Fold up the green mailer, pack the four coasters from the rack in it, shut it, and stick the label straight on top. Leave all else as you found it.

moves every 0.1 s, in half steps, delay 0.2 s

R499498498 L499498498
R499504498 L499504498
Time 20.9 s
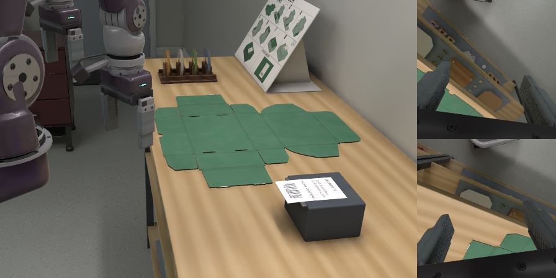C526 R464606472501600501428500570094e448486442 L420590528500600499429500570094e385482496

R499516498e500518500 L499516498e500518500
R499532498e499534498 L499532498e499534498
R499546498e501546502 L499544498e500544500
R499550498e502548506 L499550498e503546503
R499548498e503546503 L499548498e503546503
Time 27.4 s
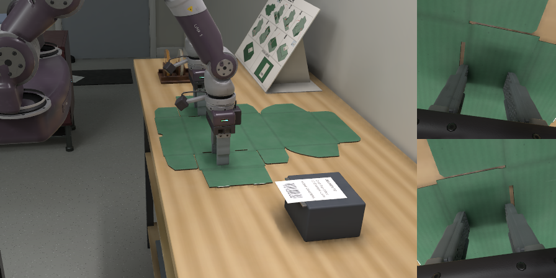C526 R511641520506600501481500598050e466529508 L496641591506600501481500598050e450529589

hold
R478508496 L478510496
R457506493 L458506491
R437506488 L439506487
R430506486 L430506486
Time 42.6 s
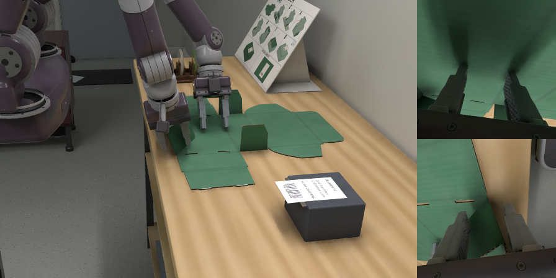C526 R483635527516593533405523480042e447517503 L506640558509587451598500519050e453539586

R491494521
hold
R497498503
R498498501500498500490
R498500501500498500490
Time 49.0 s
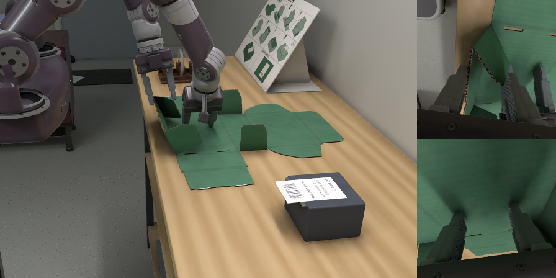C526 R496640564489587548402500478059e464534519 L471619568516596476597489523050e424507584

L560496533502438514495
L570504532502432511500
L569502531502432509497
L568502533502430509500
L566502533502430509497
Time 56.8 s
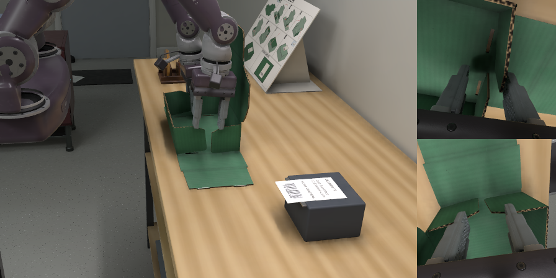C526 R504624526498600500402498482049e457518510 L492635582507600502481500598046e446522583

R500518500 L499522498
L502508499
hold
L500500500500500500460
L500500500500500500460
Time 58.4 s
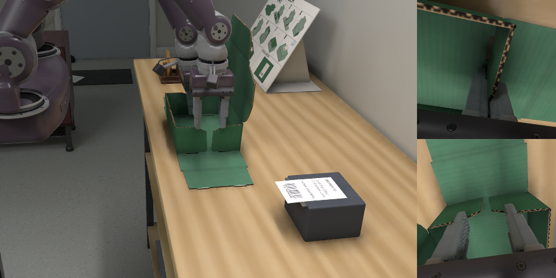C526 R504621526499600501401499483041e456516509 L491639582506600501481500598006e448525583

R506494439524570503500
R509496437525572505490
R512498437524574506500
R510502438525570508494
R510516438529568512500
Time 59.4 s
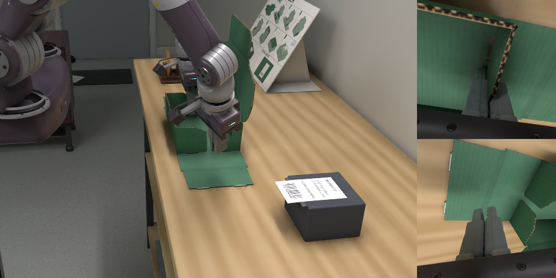C526 R509626493508589545451464579000e461523476 L491639582507600501481500598006e448525583

R507520465519536510500
R502506490505512503500
R500498503500502500500
hold
L500512503
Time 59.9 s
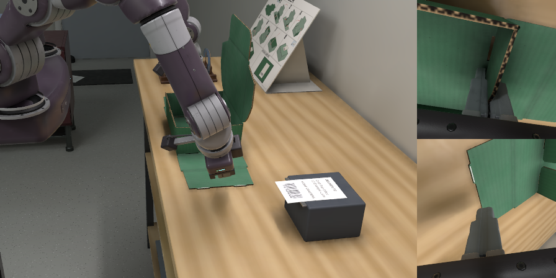C526 R511632483517580557485445582000e463529467 L491639582507600501481500598006e448525583

R497504500
R493520495 L500512503496500498500
R488536492 L500512503490500498500
R490534495 L500512503487500498500
R495524504 L500512503489500496500
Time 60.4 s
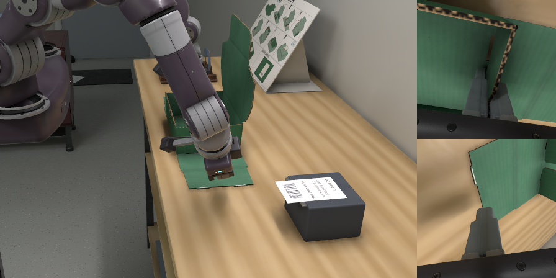C526 R510635482517580557485445582000e464532465 L491639582507600499481502598006e448525584

R496514522
R493502538497500500511
R492470533494498502500 L500512500503500500500
R492438525493496504527 L502512499508500501500
R489428528491494508500 L499512498511500501500
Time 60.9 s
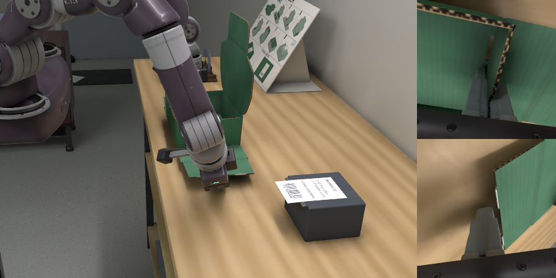C526 R509637487517582555485447583011e464531468 L491639582508600495481506598006e448524586

R488430535488494508518 L500510500509500498500
R487436543487494509500
R483446551487494509511
R483456560485494507500
R482462568485494507504
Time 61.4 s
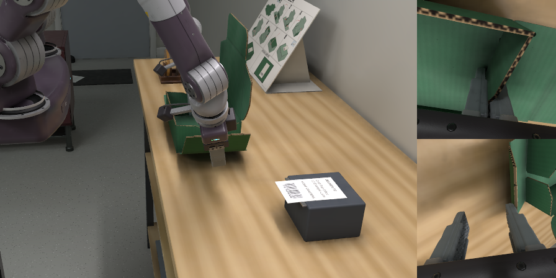C526 R507621495510588547484454588062e456516480 L491640582506600501482500598006e448525583

R483472570484496506500
R485482571485496505500
R485496574487496503500
R483506573487498500500
R483520570487500500500
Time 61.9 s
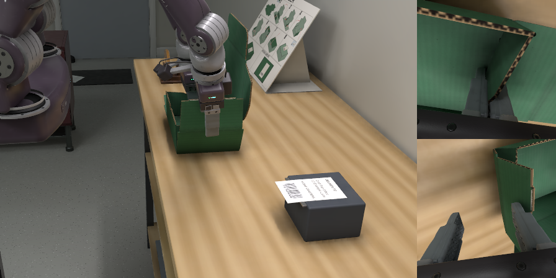C526 R503613513504594535483467593066e451510494 L491640582506600501482500598006e448525583

R485534563486500499500
R491552548486498496500
R494560529485500495495
R502552509479500494500
R512538492474500494480
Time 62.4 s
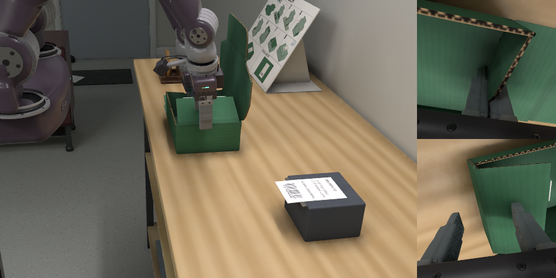C526 R500624530506598520482481597066e453514506 L491640582506600501482500598006e448525583

R514532485471500488500
R511534485472500482494
R506528489477500480500
R506518489486500481500
R505518485489498481500
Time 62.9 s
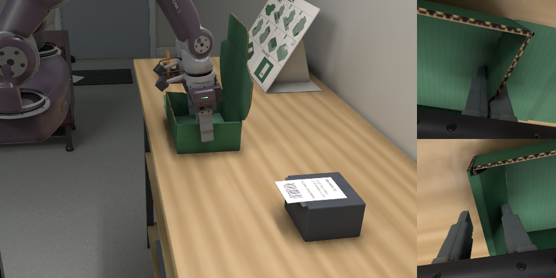C526 R502633529518598498481506598041e455518514 L491640582507600501482500598006e448525583

R507522481489498481500
R511524480492498475500
R514524483495498470500
R512516487499496469500
R511508488504496470480
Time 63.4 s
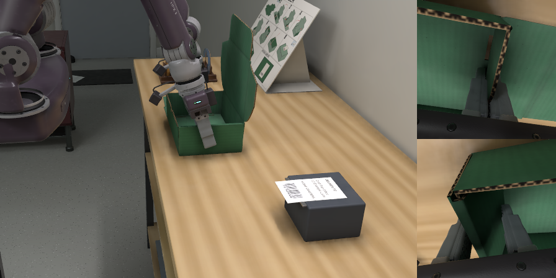C526 R504637527539592495481513597041e449524514 L491640582507600501481500598006e448525583

R505498488501498480500
R502494487498500491490
R505494493496502495490
R503496495496502498490
hold
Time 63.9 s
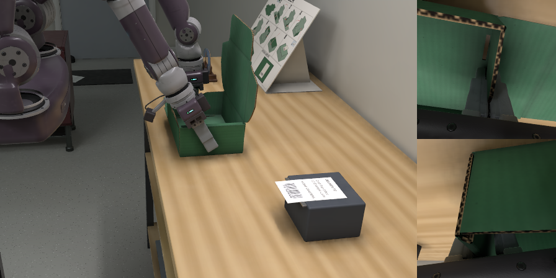C526 R505637526551586499480512597022e439529509 L492640582507600501481500598006e448525583

R500504494
R500518494
R500530494e512524511
R500528494493504498507
R500526494492504499490
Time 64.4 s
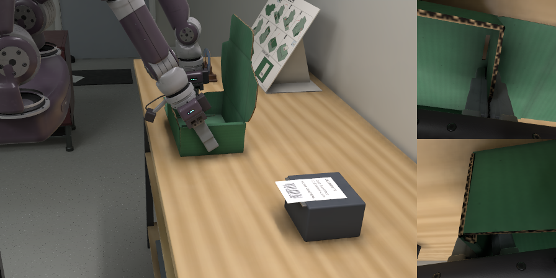C526 R505637526551586501480511597018e440530508 L492640582507600502481500598006e449525583

hold
R500520494490504498503
hold
hold
R502518499
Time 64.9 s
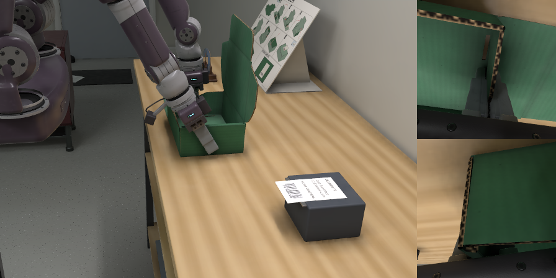C526 R505639525550587501480510598020e440531509 L492640582508600502481500598006e448525583

R502520499
hold
hold
L496508501500500500528
hold
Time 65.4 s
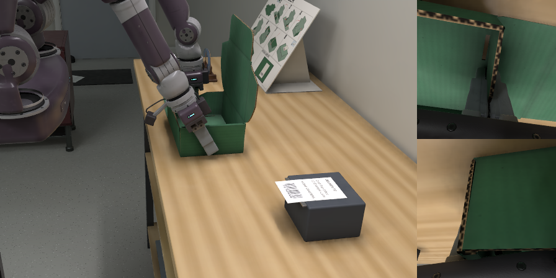C526 R505639525549587500480511597020e441531509 L492640582508600502481500598006e448525583

hold
L503500500
R502512499493504501512 L503476500
R499500496489506515500 L501434502
R497492497488508523500 L500406503
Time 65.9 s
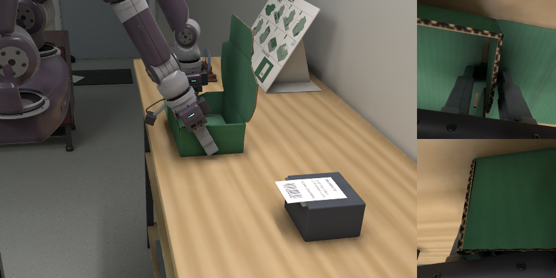C526 R504639525547588499479512597032e443530510 L491639582508600502481500598034e448524583

R495490497491508529500e562464526 L500398503e474470501
R487490498497508534500e530482511 L491418521486500496478e457450527
R487492500507506536500 L478458554463500484500
R488492505513502534500 L474498580456498477489
R492494507515502529500 L480522594462496477500
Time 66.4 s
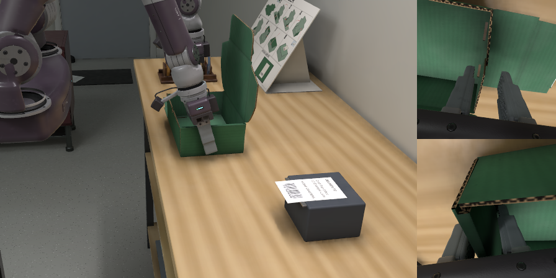C526 R503637525520598493482510598032e456522514 L490618588513599489482514597012e435510590

R495494507513500521468 L482532592470496481500
R497496503508500509500 L482536589473496481500
R497500497 L481536588474494482493
R497504497 L479536589474494482500
R499504490 L482528568481496487500
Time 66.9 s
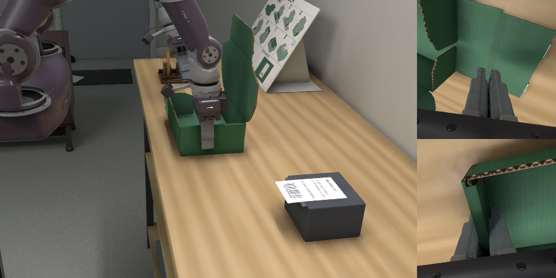C526 R502637526505600501481500598013e460522511 L486626610530588463483544588000e433520615

R502504477 L492514531492498494500
R503504473
R501504480
hold
hold
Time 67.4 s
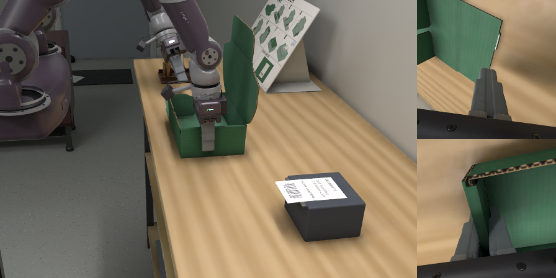C526 R503637522506600501481500598013e460522509 L483631622537580454484555582000e432526625

hold
R497504497504500502500 L506520498
R497504497510500502500 L512538495
R499502496511500504500 L509538495
R499502496511500504500 L503524495
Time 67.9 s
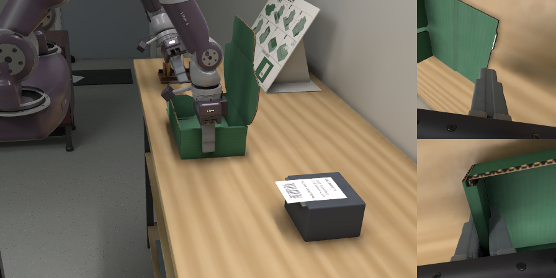C526 R503637522505600504481498598013e461522508 L484634622537580454484555582000e434530626

L503512479
L504500462500500500511
R496504498493502501500 L504470465503500503500
R496504498489502499500 L503438476505502506530
R494504502492500499500 L502428472508506509500
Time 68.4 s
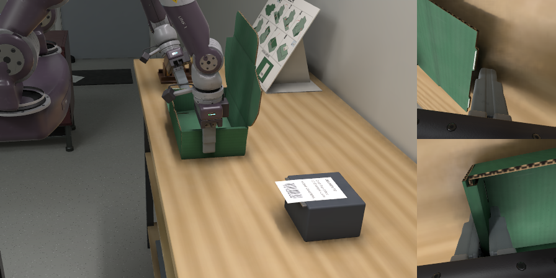C526 R503637521504600508481493598013e461522507 L486638617537581454484554582010e436529622

R497504503494500500500 L503430466510506512518
L505438456510506512500
L505448445510506512511
L507456438510504512500
L510462436510504512504
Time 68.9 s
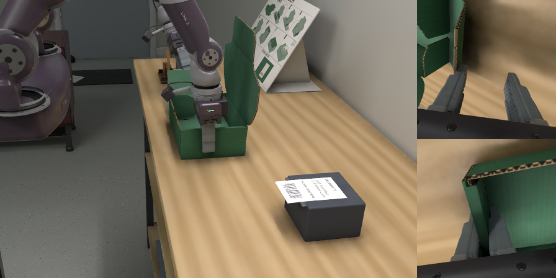C526 R503637522506600501482500598013e461522509 L487620608527588460483545588062e432515609

L512470431512504511500
L514482427511502509500
L515494426511502506500
L515506426510502505500
L512520431511500504500
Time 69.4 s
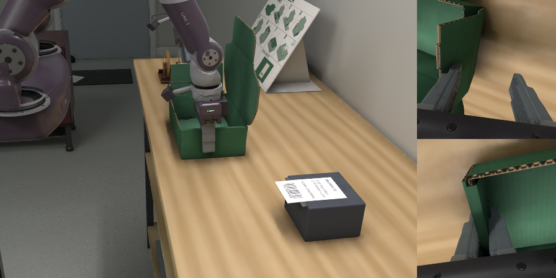C526 R503637522506600501482500598013e460522509 L490613589517594470482533593066e433510595

L512534437513500502500
L509550450514500501500
L507558468517500501495
L506550492521500503500
R497504500498500501537 L508538512525500502485
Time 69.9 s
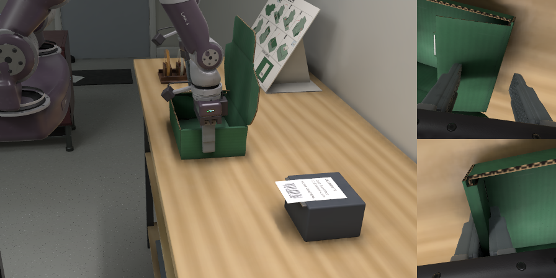C526 R503637522506600501482500598013e460522509 L493622574514597482481520596066e440515584

L507532518530500498500
L503534513532498494494
L502524509526500491500
L499518508521500487500
L499518508517500486500
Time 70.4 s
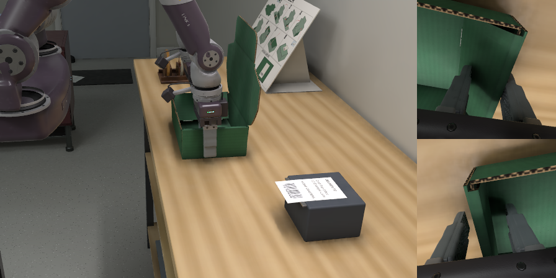C526 R503637522505600501482500598050e461523509 L496632575515599507481496598040e444520577

L501516510515502484500
L502514511513502478500
L502514511511504472500
L504510507508504469500
R498498501 L504504507505504469490
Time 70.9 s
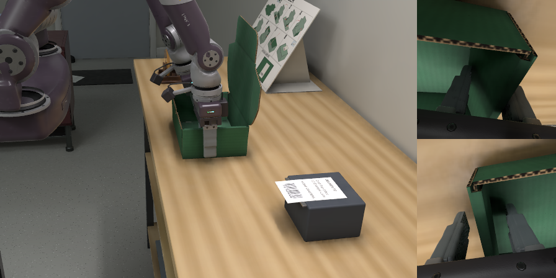C526 R503637522505600501482500598050e461523509 L497636578534592520481485597041e440525574

L499496508501502480490
L498488510502500493479
L499490508
hold
hold
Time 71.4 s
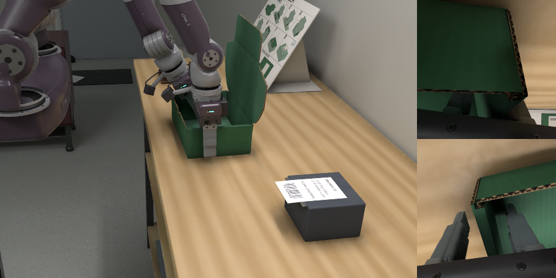C526 R503637522505600501482500598050e461523509 L497635579548586520481488597022e432528576

L497500503504498502490
L497500503504498502490
L497504503
L497518503
L498530501506502500492
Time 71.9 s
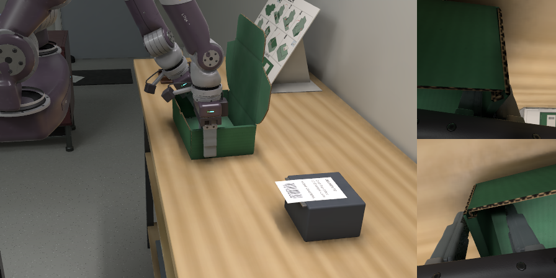C526 R503637522505600501482500598050e461523509 L497635579547586520480488597016e432528576

L497526500506502500497
L496526501507500502492
L498518504
L498516504508500503504
hold
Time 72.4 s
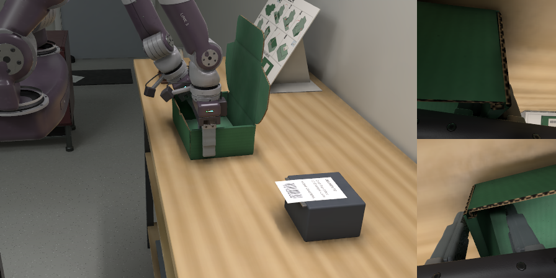C526 R503637522505600501482500598050e461523510 L497638579548586518480491598016e432530576

L500514503
L501514502
L501516502e506516495
Le505516496
hold
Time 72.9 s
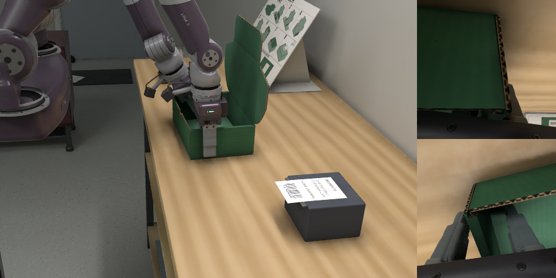C526 R503637522505600501482500598050e461523509 L497639579546587520481488597020e434530575

hold
hold
R500494494500492500480 L508502503504492507516
R502492490501488502460 L514492504503484519500
R503494492501492502460 L515490503502488514500
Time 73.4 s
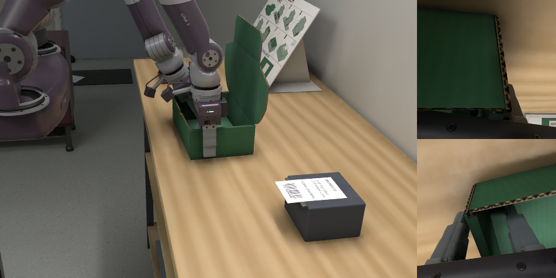C526 R503637521505600501479500598048e461522509 L496639580542589521480487597026e437529575

R500496497500496500483
hold
R490496503 L491494502500498500500
R475498517500502500500 L476494515495498512500
R457500529500504500500 L460496530489500528500
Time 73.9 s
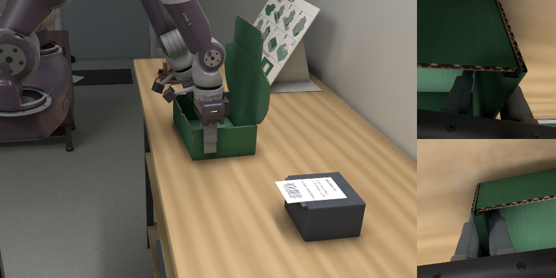C526 R503636520505600501475500597013e461522508 L498637580534591523476485596036e442526574

R448498537502504499500 L449496536482500531500
R445498537500504500500 L446494536478502530500
R445498537500504500500 L447492533476502524500
R449500533500504500523 L453494528477502520500
R467500520 L470496518486502512500
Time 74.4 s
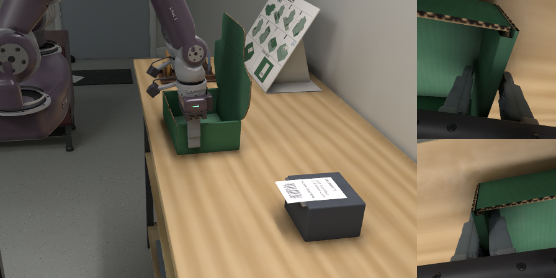C526 R490636530505600501479500598013e454518514 L486636588511599508479495598036e444518585

L490498506494502505500
R499498498
hold
hold
hold
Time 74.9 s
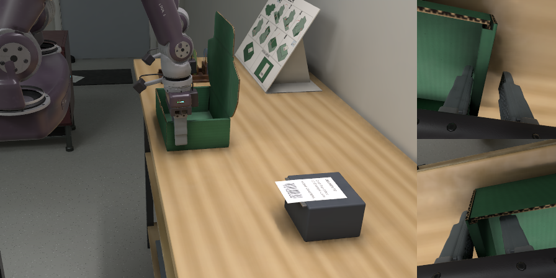C526 R486636532505600501480500598036e452517516 L483635591505600501480500598036e444518589

L497498500
hold
L497498500
L494498500
R497498500
hold
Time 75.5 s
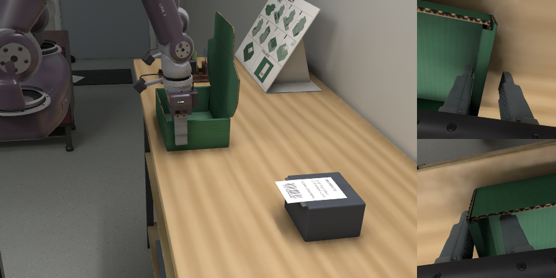C526 R486636532505600501480500598036e452517516 L482635591505600501480500598036e444517589

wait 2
R499496498 L499496498
R499486498e502488499 L499486498e497490500
R497472500e502474499 L499472498e500476500
R497460500e500464500 L498460501e500464500
R497450500e497458497 L498450501e496456501
